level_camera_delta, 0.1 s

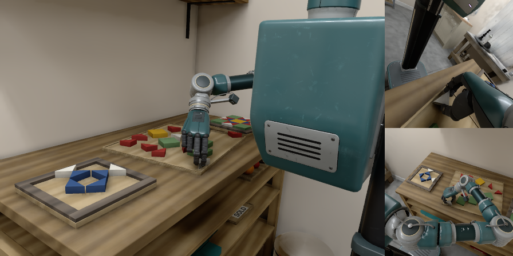R 38 300 784, -1 100 -3, -8 -3 -100, 25, tips 15 25 125, 24 66 126, 6 64 125, -10 40 65, -22 39 59. Base. Camera 330, 1 26 97, 100 -5 0

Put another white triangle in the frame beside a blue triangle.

R500493500500500500485t500506499i499495499m500499499r500500497l501500498 B500500500
